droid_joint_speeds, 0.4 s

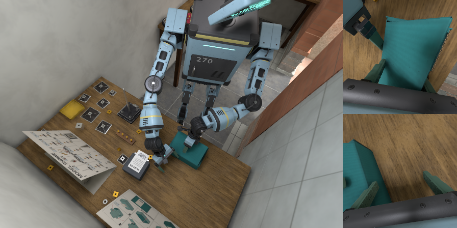R joints 79 15 -94 30 121 -50 -53, 639 -150 58, 19 50 -84, 81 -57 -15, 109. L joints 75 0 -81 63 54 -73 -49, 535 -62 105, 24 -12 -96, -89 37 -27, 67. Torso joints 503. Base. Camera 917 -154 1116, -50 -3 -86, -16 98 6

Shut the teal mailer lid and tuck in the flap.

[0.00, 0.00, 0.00, 0.00, 0.00, 0.00, 0.00, 0.00, 0.02, -0.07, 0.03, -0.16, 0.13, -0.10, -0.12, 0.03, 0.000, 0.000, 0.000, 0.000]
